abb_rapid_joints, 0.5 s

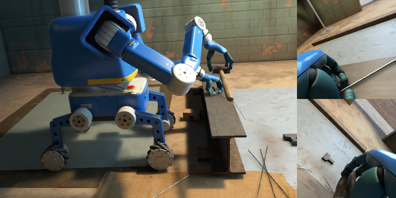R joints 52 22 -42 115 24 -112 63, 524 0 398, -2 -2 -100, 100 -1 -2, 57, tips 14 12 124, 24 78 125, -1 90 126. L joints 7 33 -29 114 -6 -73 79, 538 201 198, 26 -17 -95, -84 -53 -13, 7, tips 18 -30 106, 18 -61 108, 6 -43 74. Torso joints 20. Base. Camera 379 -1467 784, -12 94 -33, 99 10 -8
T_ROB_R: MoveAbsJ [51.9,21.5,-42.2,114.6,24.1,-112.2,63.2], vmax, fine, tool0;
T_ROB_R: g_MoveTo 56.9;
T_ROB_R: Set_thumb [13.7,12.2,124.3];
T_ROB_R: Set_index [24.1,78.0,125.3];
T_ROB_R: Set_middle [-1.3,90.2,126.1];
T_ROB_L: MoveAbsJ [7.1,32.6,-29.5,114.4,-6.3,-73.4,78.7], vmax, fine, tool0;
T_ROB_L: g_MoveTo 6.8;
T_ROB_L: Set_thumb [17.6,-30.5,106.3];
T_ROB_L: Set_index [18.4,-61.3,107.7];
T_ROB_L: Set_middle [6.5,-43.3,73.7];
Set_torso [19.6];
Set_base [0.0,0.0,0.0];

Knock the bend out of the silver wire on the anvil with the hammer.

T_ROB_R: MoveAbsJ [47.4,24.7,-43.7,116.4,22.3,-108.9,62.4], vmax, fine, tool0;
T_ROB_R: g_MoveTo 41.9;
T_ROB_R: Set_thumb [18.0,48.8,115.7];
T_ROB_R: Set_index [20.0,58.5,121.3];
T_ROB_R: Set_middle [3.8,73.1,123.3];
T_ROB_L: MoveAbsJ [7.0,32.5,-29.6,114.1,-6.6,-73.1,78.9], vmax, fine, tool0;
T_ROB_L: g_MoveTo 7.3;
T_ROB_L: Set_thumb [17.6,-29.8,107.0];
T_ROB_L: Set_index [18.4,-61.1,107.7];
T_ROB_L: Set_middle [6.5,-43.0,73.9];
Set_base [-0.2,0.1,0.0];
